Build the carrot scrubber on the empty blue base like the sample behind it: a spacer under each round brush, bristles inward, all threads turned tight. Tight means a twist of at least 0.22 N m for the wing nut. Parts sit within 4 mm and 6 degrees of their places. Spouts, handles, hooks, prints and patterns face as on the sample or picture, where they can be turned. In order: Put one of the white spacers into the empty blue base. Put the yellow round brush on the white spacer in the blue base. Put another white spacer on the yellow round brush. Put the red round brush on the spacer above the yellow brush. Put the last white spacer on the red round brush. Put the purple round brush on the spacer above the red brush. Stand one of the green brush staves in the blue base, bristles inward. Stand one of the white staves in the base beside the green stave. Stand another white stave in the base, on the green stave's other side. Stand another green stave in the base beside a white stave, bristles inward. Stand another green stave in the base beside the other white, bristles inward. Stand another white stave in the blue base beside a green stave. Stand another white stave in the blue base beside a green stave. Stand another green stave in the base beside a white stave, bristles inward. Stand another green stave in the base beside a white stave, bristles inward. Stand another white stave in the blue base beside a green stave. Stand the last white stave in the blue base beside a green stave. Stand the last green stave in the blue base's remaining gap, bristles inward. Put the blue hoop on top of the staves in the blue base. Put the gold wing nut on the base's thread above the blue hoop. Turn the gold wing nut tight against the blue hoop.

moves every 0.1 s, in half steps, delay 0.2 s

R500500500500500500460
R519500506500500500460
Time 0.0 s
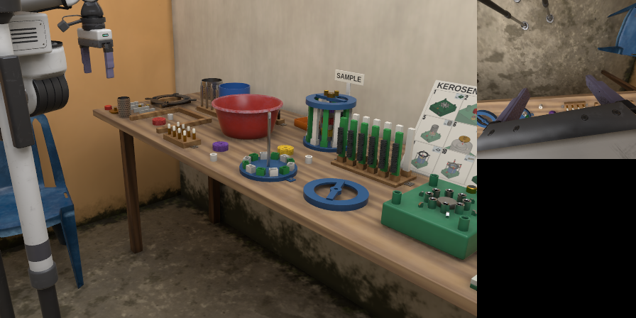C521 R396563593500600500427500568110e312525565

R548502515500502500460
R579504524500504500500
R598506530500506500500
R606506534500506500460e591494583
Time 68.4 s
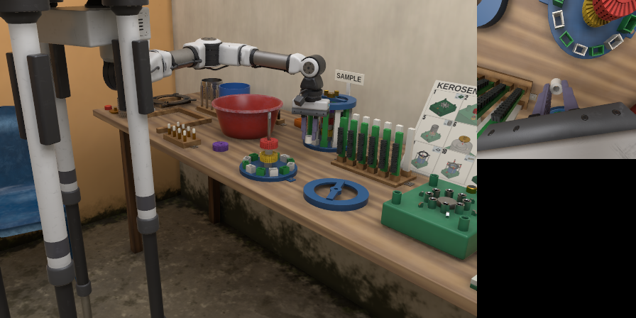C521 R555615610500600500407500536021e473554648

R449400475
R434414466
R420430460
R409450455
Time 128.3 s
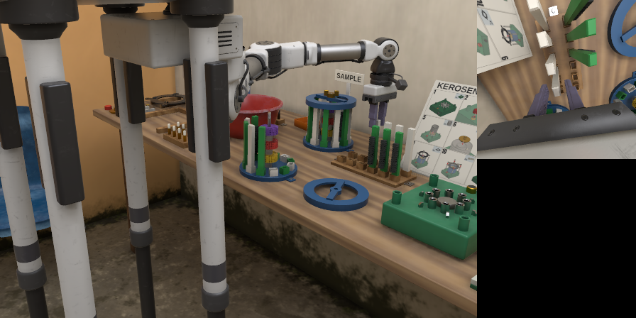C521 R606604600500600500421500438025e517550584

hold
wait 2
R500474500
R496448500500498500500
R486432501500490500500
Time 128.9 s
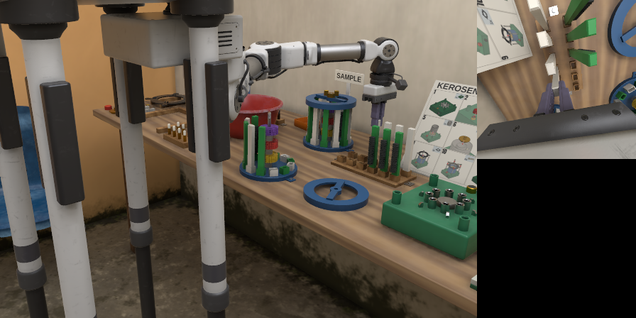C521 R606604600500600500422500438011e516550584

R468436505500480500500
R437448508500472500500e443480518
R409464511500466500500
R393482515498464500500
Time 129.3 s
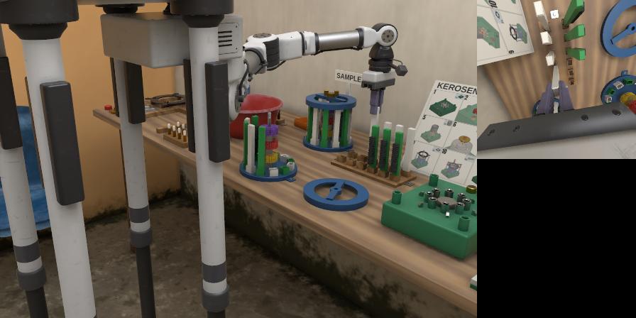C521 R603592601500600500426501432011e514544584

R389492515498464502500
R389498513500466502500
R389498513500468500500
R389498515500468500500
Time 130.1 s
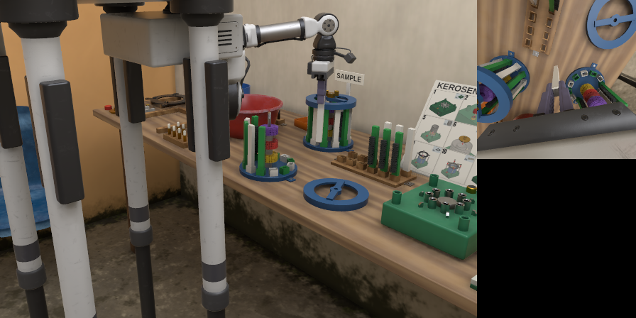C521 R560587606501600500466500406011e471541588

R391504515500468500500
R393512515500464500500
R397520512500464500500
R421534510498466500500
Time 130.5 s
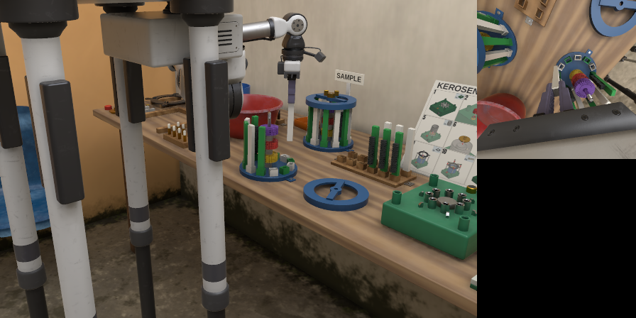C521 R540587609500600500485500401011e451541582

R450542507498472500500
R480532504500484502500
hold
hold
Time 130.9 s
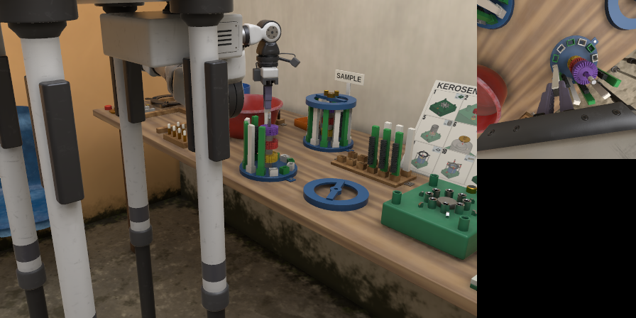C521 R521593611501600500510499400011e437545575

hold
R498510502
R498520504
R498526504
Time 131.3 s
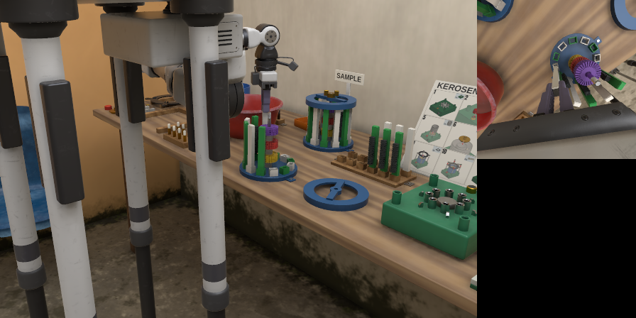C521 R520596611500600500514500401011e436545575

R500526502
R500528500
R500530500
R500520500
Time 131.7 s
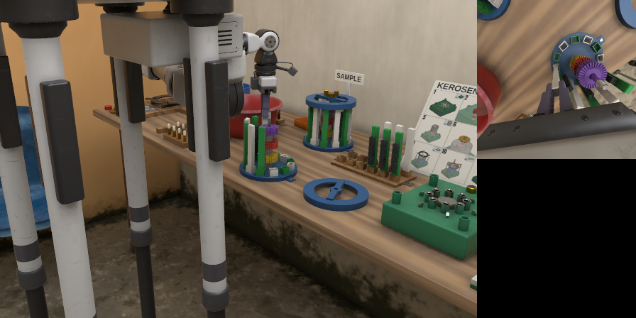C521 R519600612500600500514500401011e436547575

hold
hold
R502504500500500500523
hold
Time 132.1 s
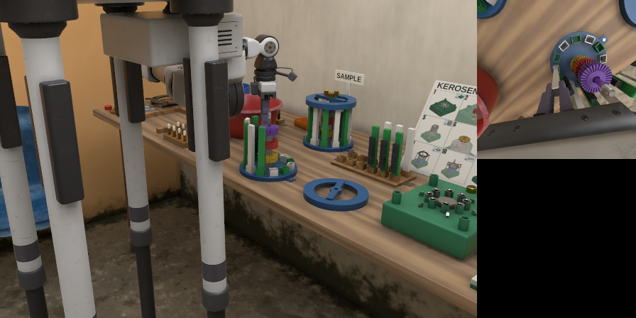C521 R519604612500600500514500401011e436549575

hold
hold
R500500500
hold
hold
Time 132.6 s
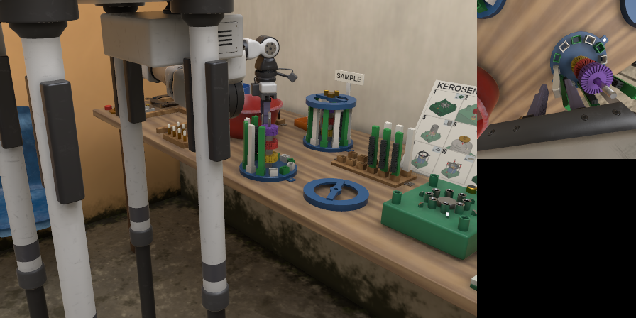C521 R519604612500600500514500401034e436549575

hold
R498470500500502500500
R502442500500504500500
R518428496500514500500
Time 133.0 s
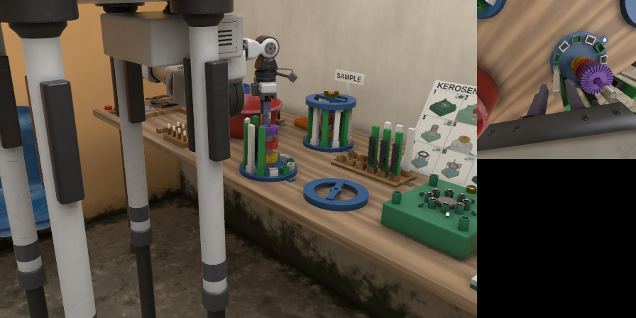C521 R519604612500600500514500401034e436549575

R541434492500526500500
R571450487500534500500
R593466481500538500500
R606480477500538500500
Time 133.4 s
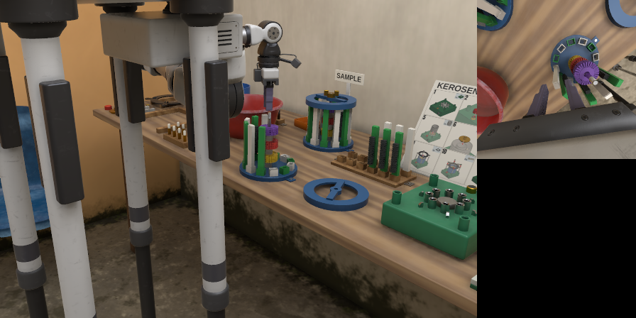C521 R522593611500600500507500400034e439543576

R608488477500536500500
R608496477500534500500
R608498477500532500500
R608502477500532498500
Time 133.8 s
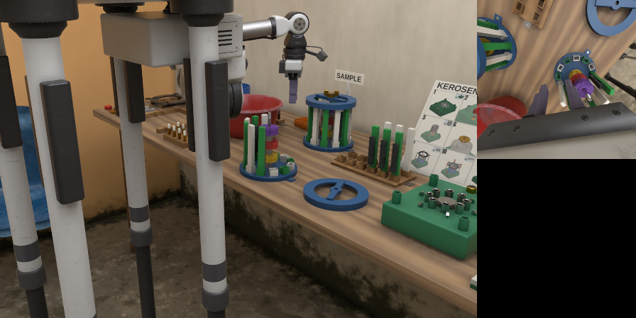C521 R544586607500600500478500402034e456540584

R608504477500530498500
R608506477500530500500
R606506477500530500500
R604508477500530500500
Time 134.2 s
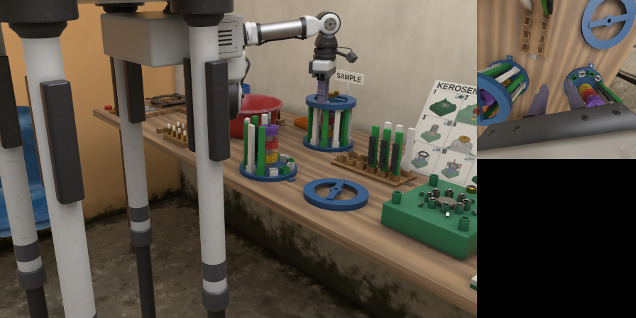C521 R563586603500600500459500409034e477540588

R602512478500530498500
R602514478500528498500
R600516478500528498500
R595522480500526500500
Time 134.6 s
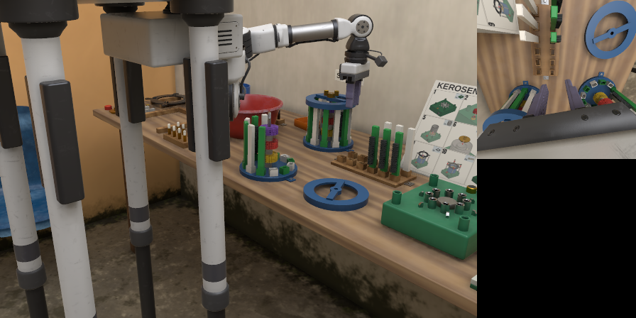C521 R585587598499600500441499420034e498541587

R587530481500524500500
R563540486500518498500
R535548492502510498500
R512552499
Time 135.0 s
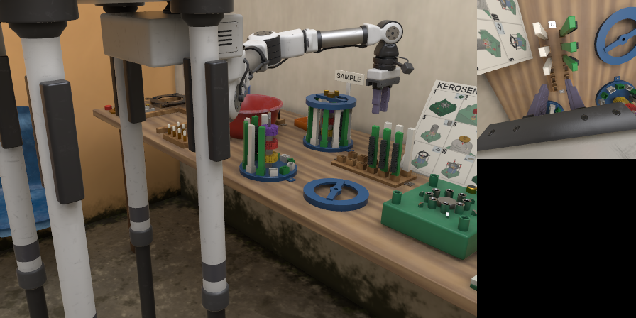C521 R607592593499600499425499434034e518543583

R504550500
R500534500500500500500
hold
hold
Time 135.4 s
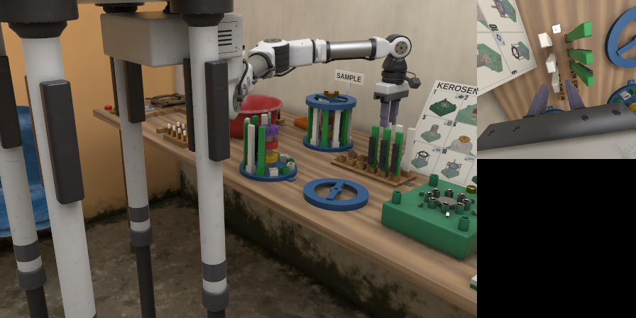C521 R612602592500600500422500438034e522548582

R500498500500500500466
hold
hold
hold
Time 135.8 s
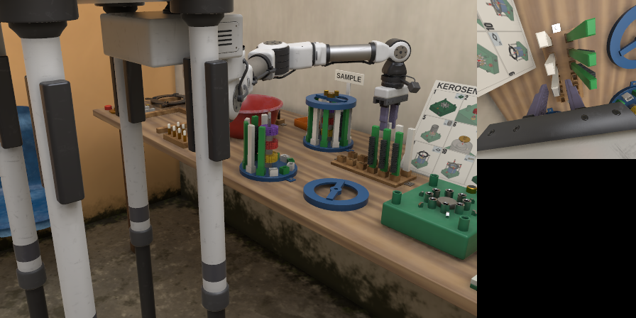C521 R612604592500600500422500438034e522549582

hold
hold
hold
hold
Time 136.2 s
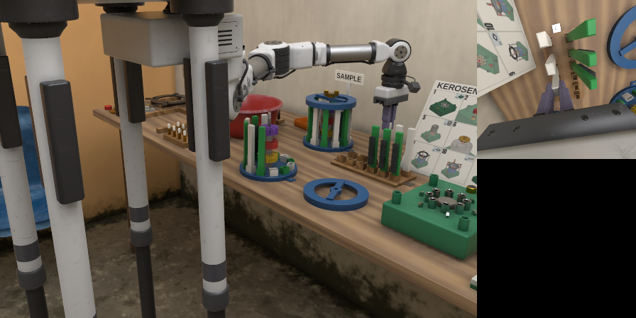C521 R612604592500600500422500438011e522549582

R498472500
R496444500500498500500
R488424501500488500500e490468499
R474424501500478500500e476468504
R444446500500472500500e443474518
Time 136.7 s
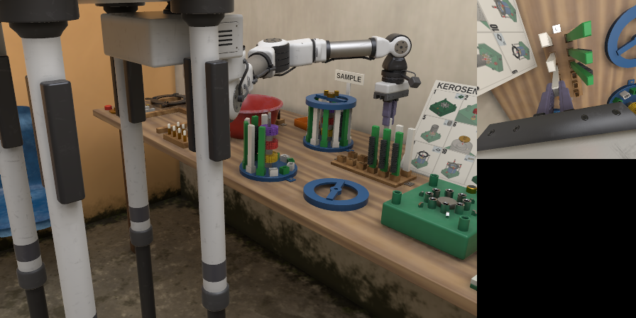C521 R612598592500600500422500438011e522546581

R415472498500470500500e416486529
R393492493498468500500e393494531
R386496487498468502500e386492524
R384500482500468502500e385496518
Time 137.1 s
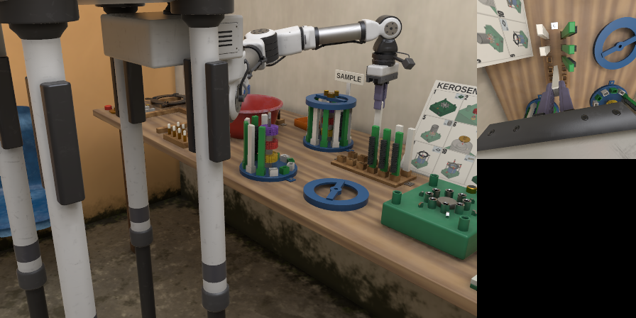C521 R602587592501600501434501424011e511541585

R383500478500468502500e384496510
R383500476500466500500
R383500476500466500500
R385500473498466500500
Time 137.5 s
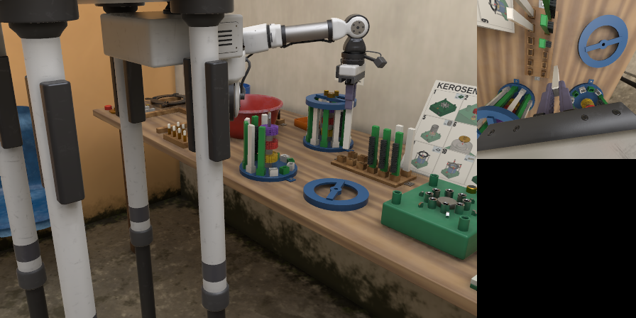C521 R581587589500600500451501413011e487540588

R385500473498468502500
R385500473498468502500
R385502473500466500500
R385510473500464500500
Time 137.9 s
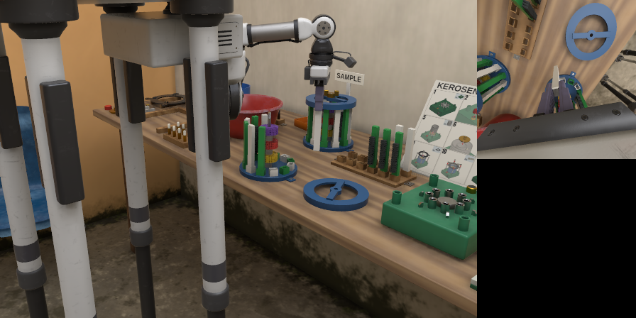C521 R554587584501600500476500403011e464539586

R391522473500464500500
R417536478498466502500
R446544485498470502500
R475534494498482500500
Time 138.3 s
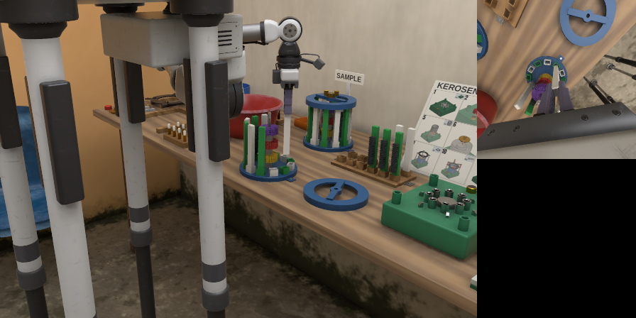C521 R531589578501600501500501400011e440540576

R492514499500494500500
hold
hold
R502510498
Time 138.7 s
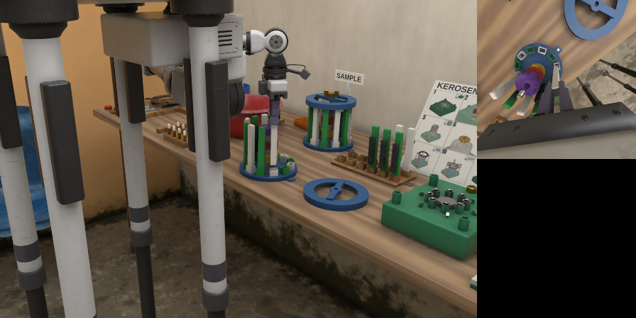C521 R524596576500600500514500401011e433542572

R504520498
R504524498
R502526500
R500528500
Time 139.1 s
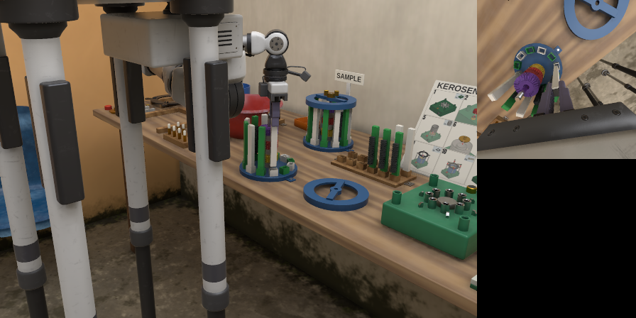C521 R524597576500600500514500401011e433543573

R500530500
R500520500
R500508500
hold
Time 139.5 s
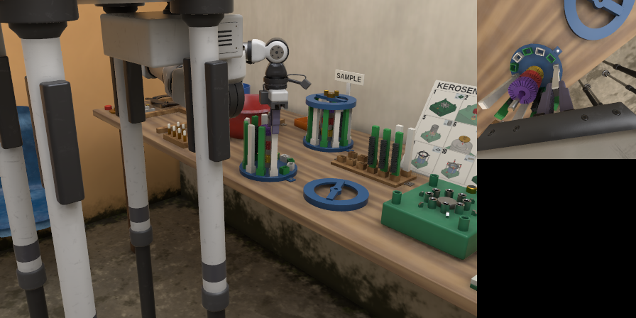C521 R525603576500600500514500401011e434546573

hold
R500504502500500500523
hold
hold
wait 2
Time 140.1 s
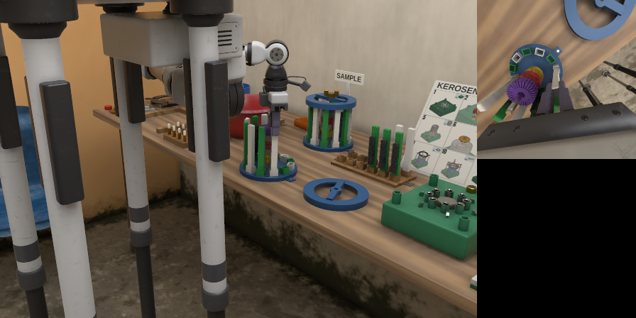C521 R524604576500600500514500401013e434546573

R500498498
hold
hold
hold
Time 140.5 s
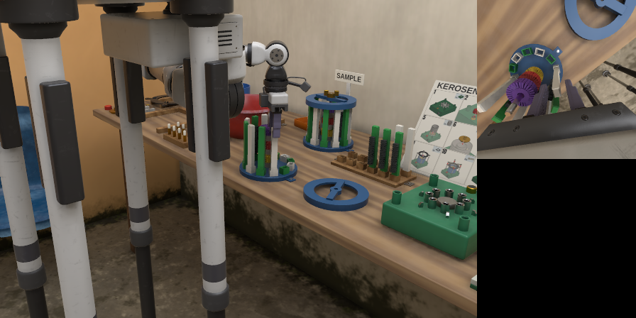C521 R525604576500600500514500401034e434546573

R500468500500502500500
R502438502500506500500
R520424502500520500500
R547432503500534500500
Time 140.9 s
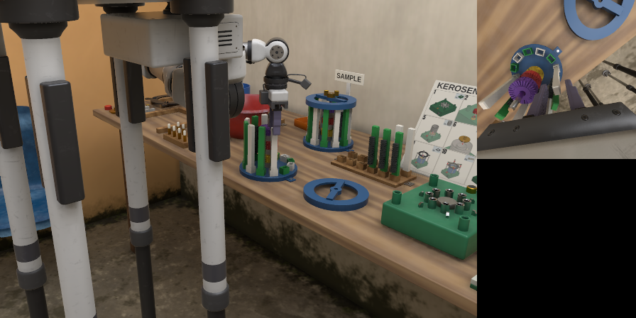C521 R525600576500600500513500401034e434545573

R579450508500544500500
R600468510500546500500
R612484511500546500500e615500549
R614494511500544500500
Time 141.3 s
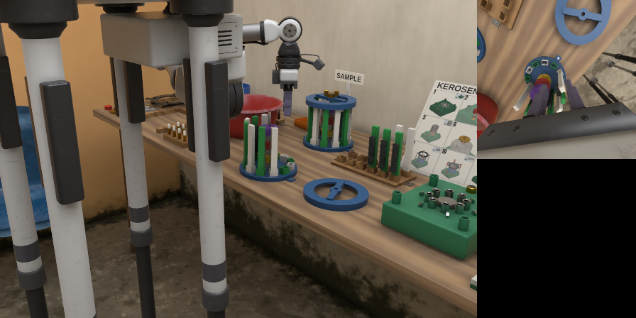C521 R536588577500600500488500401034e443539577

R616500510500540500500
R616504510500538498500
R614508511500538498500
R612510511500538500500
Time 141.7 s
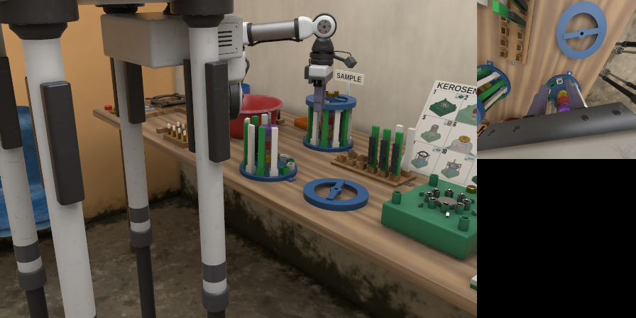C521 R557586579500600500462500407034e467539586

R610512511500536500500
R608516511500536498500
R604524512500534498500
R593530509500532498500
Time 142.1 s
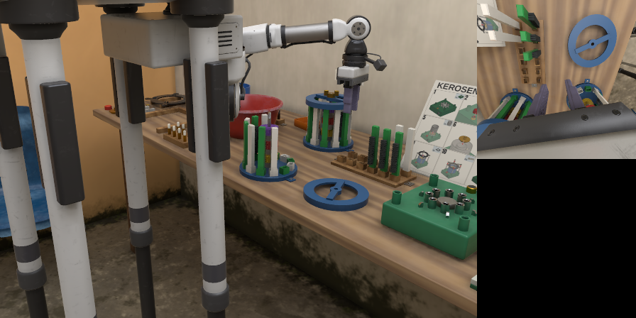C521 R583588581499600499437499423034e490540588

R569542507502522498500
R541552506502514498500
R519558504
R506556501500502500466
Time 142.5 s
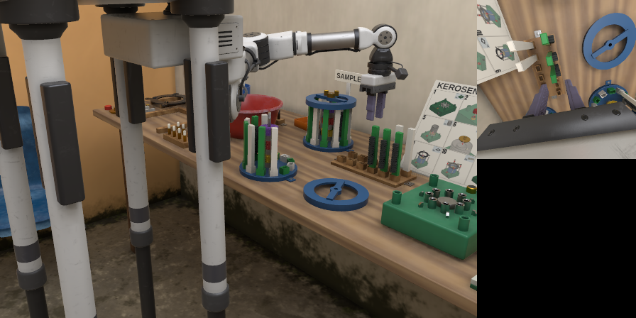C521 R599593583500600499423499436034e508544586

R500536500
hold
hold
R500500500
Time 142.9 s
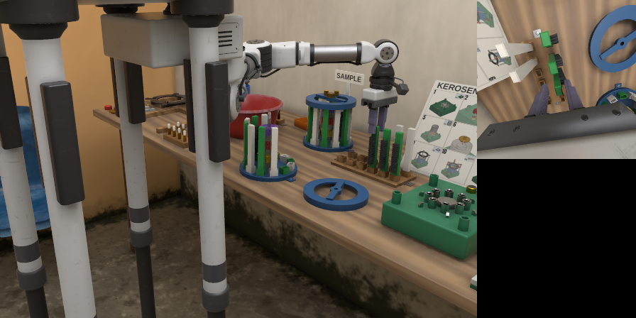C521 R601604583500600500421500438024e510549586

hold
hold
hold
R500474500
R496448500500498500500
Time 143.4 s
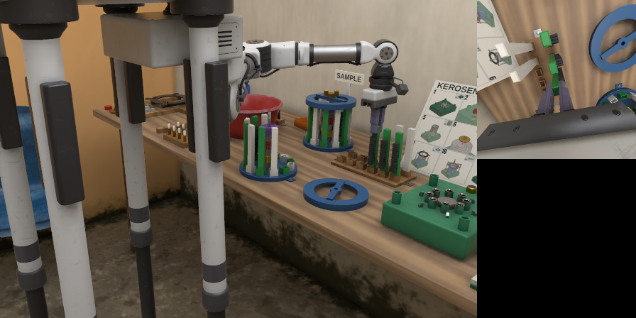C521 R601604583500600500421500438011e510549586

R484430506500494500500
R467434513500488500500
R440448524500484500500
R413466533500480500500
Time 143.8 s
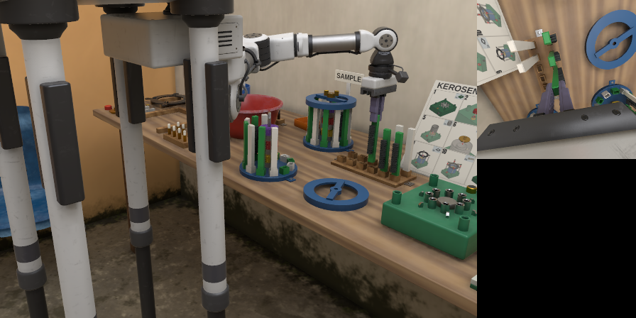C521 R599593584500600500423501436011e509545586

R397482539500480500500
R394492541498480500500e399506510
R394498541500482502500
R394500541500482502500
